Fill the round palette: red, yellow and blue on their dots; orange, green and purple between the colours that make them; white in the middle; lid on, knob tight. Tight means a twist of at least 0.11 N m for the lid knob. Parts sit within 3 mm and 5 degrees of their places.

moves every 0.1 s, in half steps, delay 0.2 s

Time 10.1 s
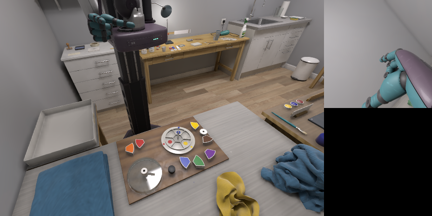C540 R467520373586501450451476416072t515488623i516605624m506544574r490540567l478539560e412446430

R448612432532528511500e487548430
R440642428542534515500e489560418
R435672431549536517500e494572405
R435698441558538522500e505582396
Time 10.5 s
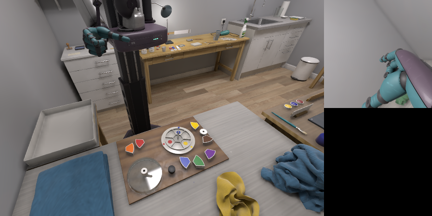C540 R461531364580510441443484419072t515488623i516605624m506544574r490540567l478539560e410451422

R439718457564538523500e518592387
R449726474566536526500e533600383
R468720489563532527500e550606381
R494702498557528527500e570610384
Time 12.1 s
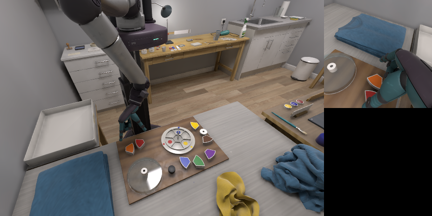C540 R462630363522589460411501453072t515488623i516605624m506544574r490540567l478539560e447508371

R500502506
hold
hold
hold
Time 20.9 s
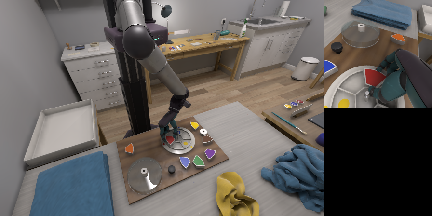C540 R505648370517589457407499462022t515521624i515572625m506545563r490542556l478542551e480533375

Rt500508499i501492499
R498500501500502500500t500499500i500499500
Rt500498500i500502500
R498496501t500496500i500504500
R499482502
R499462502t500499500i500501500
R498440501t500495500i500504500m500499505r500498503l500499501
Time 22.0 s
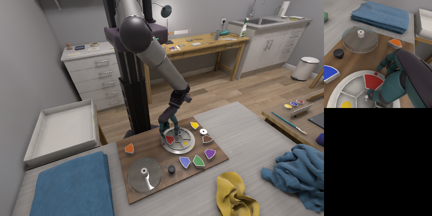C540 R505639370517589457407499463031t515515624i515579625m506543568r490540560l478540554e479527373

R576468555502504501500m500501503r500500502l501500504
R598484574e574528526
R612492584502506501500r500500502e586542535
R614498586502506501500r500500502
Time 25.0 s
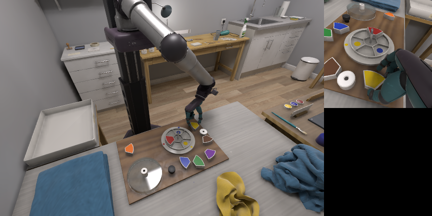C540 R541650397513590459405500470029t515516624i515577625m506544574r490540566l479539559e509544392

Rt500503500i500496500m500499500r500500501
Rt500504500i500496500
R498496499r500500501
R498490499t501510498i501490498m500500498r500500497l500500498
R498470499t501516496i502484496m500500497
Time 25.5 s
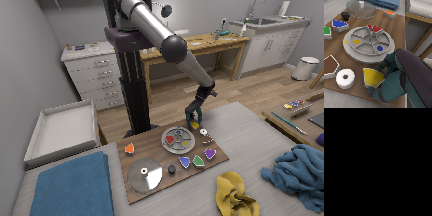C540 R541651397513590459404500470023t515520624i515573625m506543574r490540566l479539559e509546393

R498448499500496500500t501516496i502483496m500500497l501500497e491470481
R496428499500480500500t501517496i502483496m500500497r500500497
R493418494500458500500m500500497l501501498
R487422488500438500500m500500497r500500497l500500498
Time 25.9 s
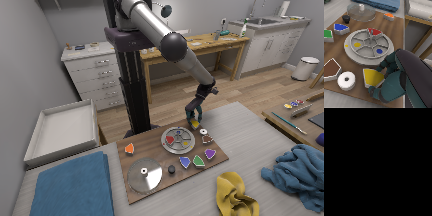C540 R541647397513590459405500469021t515521624i515572625m506543571r490540563l479539557e509543391

R482432481500426500500m500500497r500500497l500500498
R478444473500420500500
R476454467499416502500m500500497r500501497l500501498e464410464
R471466459499416502500e457414466
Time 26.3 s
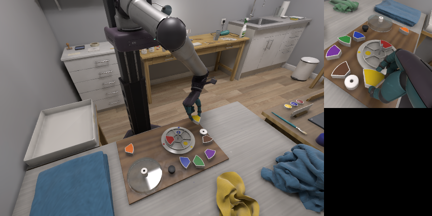C540 R541635395526590466420500440021t515521624i515572625m506543567r490540560l479540554e506531385

R467476452499416502500
R466486450500416500500m500501498r500501498l500501498
R466492448500414500500
R466496448500414500500
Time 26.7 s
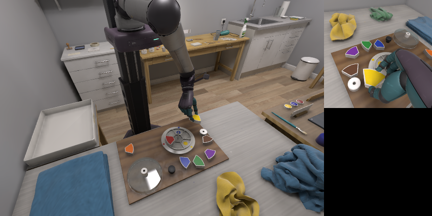C540 R537630388538590481456500410021t515521624i515572625m506543565r490541558l478541553e500517380

R467496446500414500500m500501499r500502499
R465498445500414500500
R466498448500416500500
R468498450500420500500
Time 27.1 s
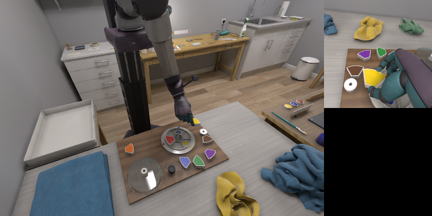C540 R533629380543590500501500400022t515521624i515572625m506544563r490542556l478542551e491506376

R471498453500426500500
R474500456500432500500
R476500458500438500500
R479502461500444500500
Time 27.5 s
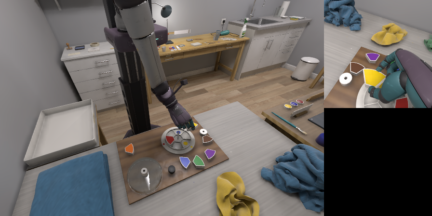C540 R529629373539590519544500410022t515521624i515572625m506545563r490543556l478542551e478500373

R481504464500450500500
R483514464498456499500
R484524467498464499500e445538496
R487522478499476502500e472534497
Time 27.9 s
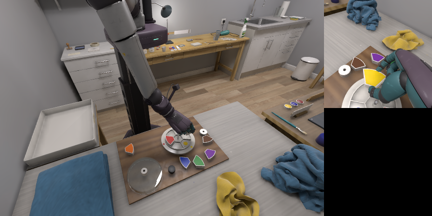C540 R525630368531590530569500428022t515521624i515572625m506545563r490543556l478542551e463500371

R493514488e486520498
R497504497500494500500e496510499
Re500502500
hold
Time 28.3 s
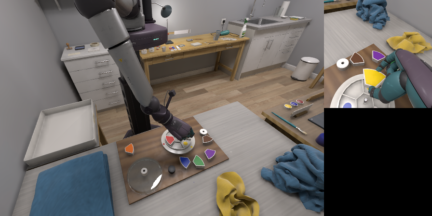C540 R523633364526591533578501437022t515521624i515572625m506545563r490543556l478542551e456505370

hold
R500508500503502497500
R500518500506504493500
R500534500
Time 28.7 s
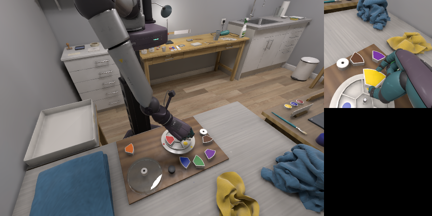C540 R523633364526590534578500438022t515521624i515572625m506545563r490543556l478542551e456506371

R499546502
R499550502
R499550502
R499542502
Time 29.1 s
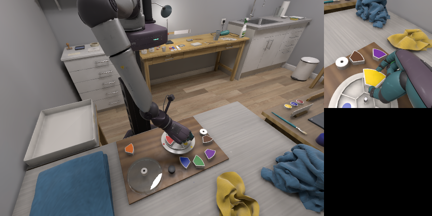C540 R524639364529589535577500437022t515521624i515572625m506545563r490543556l478542551e457511370

R499532502t503517497
R499524502
R499518502
R499514502
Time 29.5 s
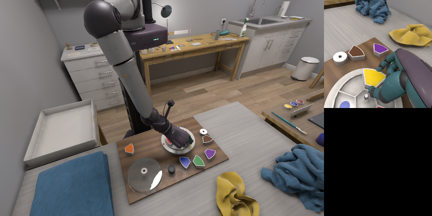C540 R524645364530589536577500437022t515521624i515572625m506545563r490543556l478542551e458517370

R499512502
R499510502
R501510504
hold
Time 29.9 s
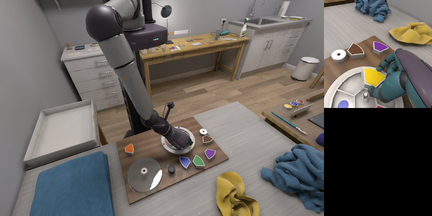C540 R524647364530589535577500437022t516521624i515572625m506545563r490543556l478542551e459520370

hold
hold
R499500502500502500500t500508499i501491499
R499498502t500499500i500499500
Rt500498500i500502500
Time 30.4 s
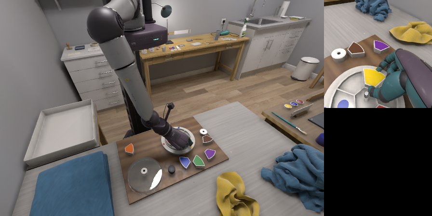C540 R524649364529589535577500437022t516521624i515572625m506545563r490543556l478542551e459521370

R499496502500500500500t500496500i500504500
R499480502t500496500i500504500
R499460502t501500500i500500499e492466498
R498434499498498499500t500495500i500505500m500499505r500499502l501498502e482444497
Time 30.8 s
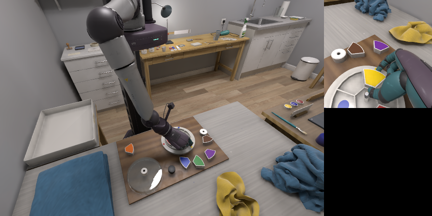C540 R524648364530589535577500436026t515519624i515574625m506545563r490543556l478542551e459521370

R499420498493496496500m500500506r500498506l501498505
R497422489476486489500m500500506r500499505l500499504
R493436480457476482500m500500506r500499503l500499503
R492456469443464481500i500501500m500499505r500498503l500500502
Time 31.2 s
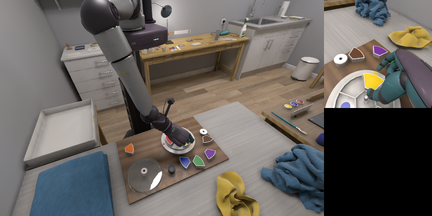C540 R524640364530589534578499437032t515514625i515579625m506544567r490542558l479540553e456514370

R490470458434458483500m500499504r500498504
R490484452431454488500l500500502
R491494448431452494500m500500501
R492504446433450503500r500501501l500500502
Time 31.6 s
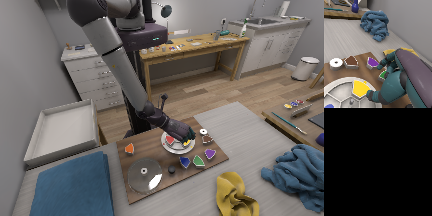C540 R523632358534593515585476454035t515512624i515581625m506543573r490539563l478539557e450510371

R493514448433450511500r500501501e519512497
R495528455437448520500e528512497
R496542462439448527500l501500501e540514496
R497552472445448537500e559512495
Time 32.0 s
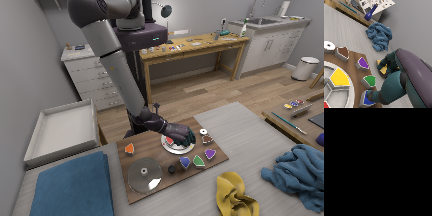C540 R522632349534594489593465490035t515512624i515581625m506543574r490540565l478539559e450512371

R501556482450450541500
R501554490463460538500
R501548496474474528500
R500532500485486517500
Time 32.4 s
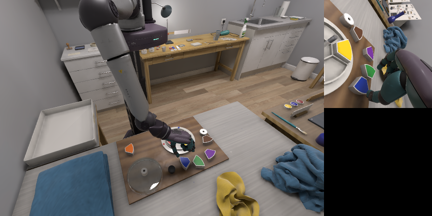C540 R521640343524592468595484526035t515512624i515581625m506543574r490540566l479539559e458514370

hold
hold
hold
hold
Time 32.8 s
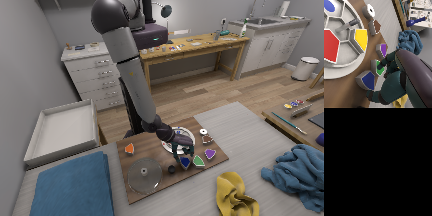C540 R521646342517590460592500538035t515512624i515581625m506543574r490540566l479539559e464516370

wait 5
R499512502
R498524501502500501500t500505500i500496500
R498530501i500495500
R498528501
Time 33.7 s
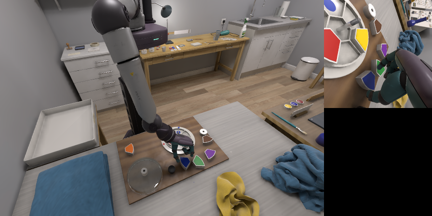C540 R521646342517590460592500538035t515512624i515581625m506543574r490540566l479539559e464516370

R498520501t500503500i500495500
Rt500506499i501494499m500500499l500500499
Rt500503500i500496500m500500501l500499500
R499500502t500504500i500499500
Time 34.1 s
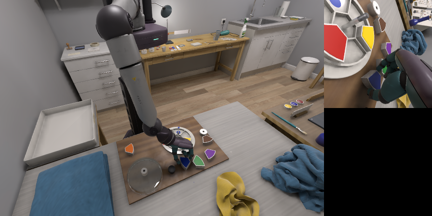C540 R521651341516590461592500538028t515517624i515576625m506543574r490540566l479539559e466521370

R499496502i500496500m500500501
R499490502t500510498i501489498m500500497r500500498l500501498
R499470502t501516496i502483496r500500497l501500497e490476497
R499448502501504498500m500500497
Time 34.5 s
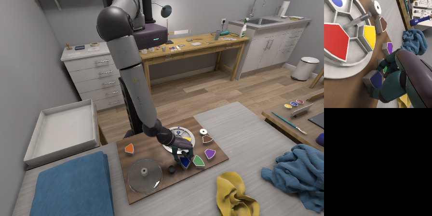C540 R521651342516590461592500538023t515520625i515573625m506543575r490540566l479538559e466521371

R498424506502518492500t501517496i502483496m500500497r500500497l501501497
R500412508504536486500m500500497r500500497l501500497
R500420515504546485500m500500497
R501434519502550484500m500500497r499500497l500500498
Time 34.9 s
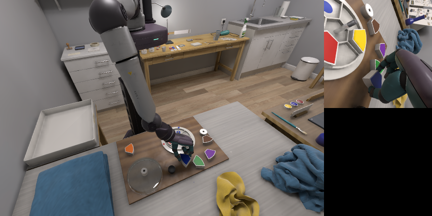C540 R521643342516590460594498533021t515521624i516572625m506543570r491540562l479539556e462515370

R502450525502550486500
R502460530501550488500m500500497r500501497l500501498
R501466533501556490500
R499470541498562491500m500500497r500501498l500501499
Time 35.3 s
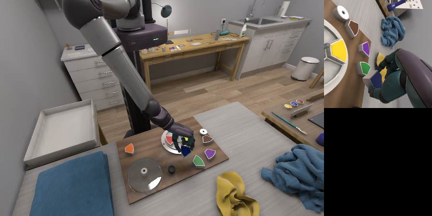C540 R521633344513590458599489507021t515521624i516571625m506543567r490540559l479540553e447511371

R497480551498572493500
R497486559497578497500
R495494565498584499500m500501499r500501499l500501499e585524498
R496498569499586502500
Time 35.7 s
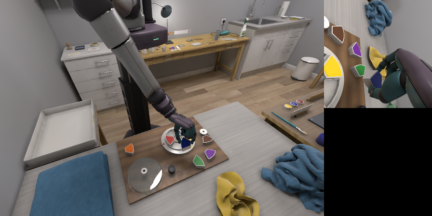C540 R522628351504589455595483473021t515521624i516571625m506543564r490541557l479541552e455506371

R496500571501588504500e572558502
R498502572501588504500r499502499e563568504
R500500570502588507500e558578509
R500500568507588506500
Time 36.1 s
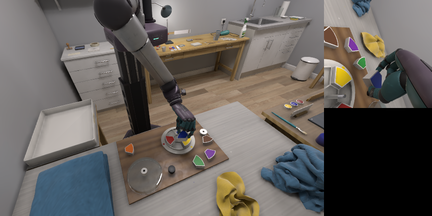C540 R521628361483589458572483433022t515521624i516571625m506544563r490542556l478542551e467511370

R501500566511586507500
R500500564513586506500e531574515
R500504562517584505500
R499510558520582503500
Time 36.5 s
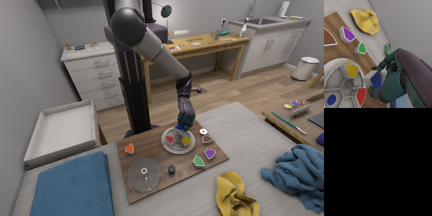C540 R520628372464590475534488407022t515521624i516571625m506544563r490543556l478542551e475522372

R498522547518566503500
R497530534514546502500
R499526520508526500500
R499516510
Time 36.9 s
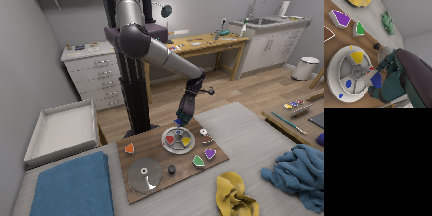C540 R520630382457590500494497400022t515521624i516571625m506544563r490543556l478542551e477533374

hold
hold
hold
hold
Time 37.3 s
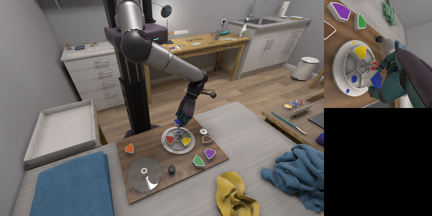C540 R520633384457590506486500401022t515521624i516571625m506544563r490543556l478542551e478537375

Rt502517497m500501500
hold
R496500499
hold
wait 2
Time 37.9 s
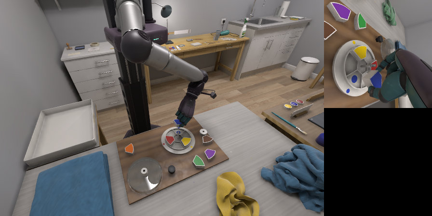C540 R520633384457590506486500401022t516521624i516571625m506545563r490543556l478542551e478537375

hold
R500506500503502505500
R500518500504502507500
R502532501e513528512
R500544500
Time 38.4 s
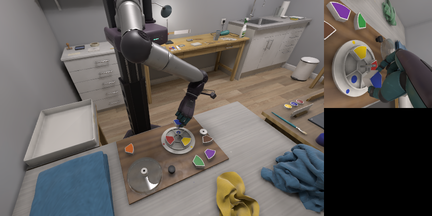C540 R520634383457590507485500401022t516521624i516571625m506545563r490543556l478542551e478537375

R500548500
R498548501
R498540501
R498532501
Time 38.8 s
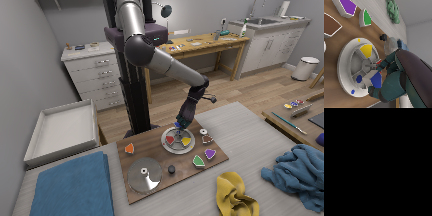C540 R520640383454589508485502401022t516521624i516571625m506545563r490543556l478542551e480541377

R498524501
R498518501
R499514502
R499512502
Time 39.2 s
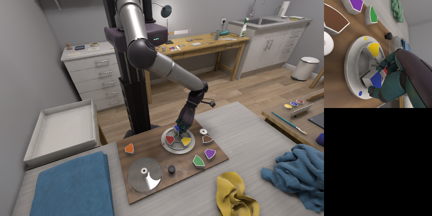C540 R520646383454589508485501401022t516521624i516572625m506545563r490543556l478542551e481544379

R498510499
hold
hold
hold
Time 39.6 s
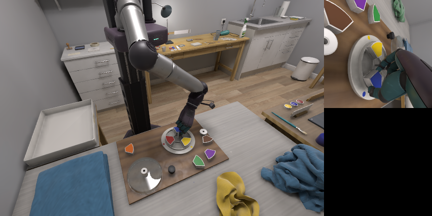C540 R520648383454589508485501401022t516521624i516572625m506545563r490543556l478542551e482546379

hold
R499500502500502500500t501509499i501491499
R499498502t500501500i500499500
Rt500498500i500502500
R498496501500500500500t500496500i500504500
R498478501t500496500i500504500
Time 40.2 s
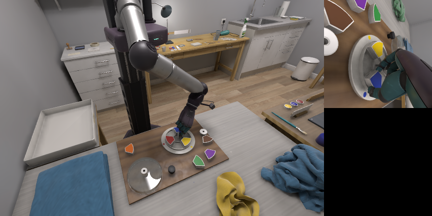C540 R520648383454589509484501401023t516520625i515572625m506545563r490543556l478542551e482546379

R498458499t500500499i500499500e489480489
R496432499t500495500i500505500m500499505r500499502l500499501e482466483
R490420497500502500500m500500506r500498506l501498505
R472422490499508498500m500500506r500498504l500499504
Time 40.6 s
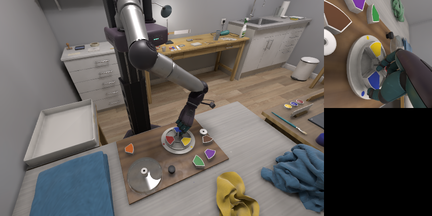C540 R520646383454588509484501401029t516517625i515576625m506545563r490543556l478542551e481545379

R447436480497518497500m500500506r500499507l500499503
R412456464494536492500m500499505r500499505l500500502e407470477
R383474450492552492500m500499504r500499505e376484484
R357488439492566490500r500500502l501500502
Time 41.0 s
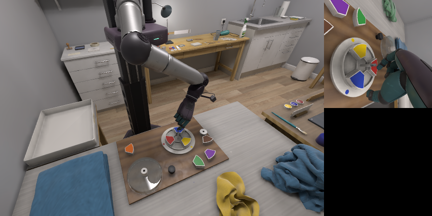C540 R517634382456589510481501402035t516513625i515580625m506545570r490541561l478540555e476538375

R343494436494574490500r500500501
R337498434496578493500l500500502e347488513
R336498434497580495500l500500502e351490525
R339500435501578498500e368494531
